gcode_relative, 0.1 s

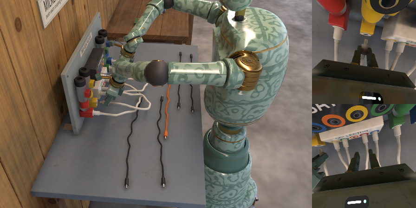R 588 -104 130, 42 -1 -91, -2 -100 0, 27. L 615 71 82, 42 -2 -91, -3 -100 1, 17. Base. Camera 339 1166 983, 3 -77 -64, -100 -5 1

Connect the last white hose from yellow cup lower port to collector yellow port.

T2 G91 G1 X4.3 Y1.1 Z-0.8 A0.0 B0.0 C0.0 S0.0
